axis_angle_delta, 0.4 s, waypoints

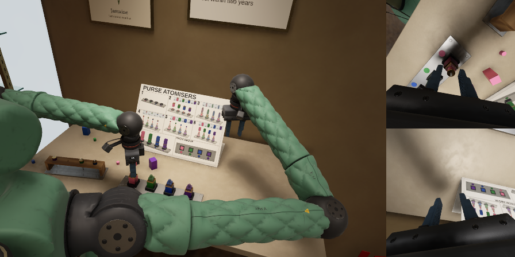R 529 -665 1032, 0 0 -100, 0 100 0, 40. L 454 -259 930, 0 1 -100, 100 9 0, 36. Base. Camera -342 -317 1638, 82 -17 -54, -16 -99 6

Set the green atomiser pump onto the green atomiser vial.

right position: 0.0 0.1 0.0
left position: 0.0 0.0 0.0; rotation: 0.00 0.00 1.00 24.7
base: 0.0 -0.1 0.0
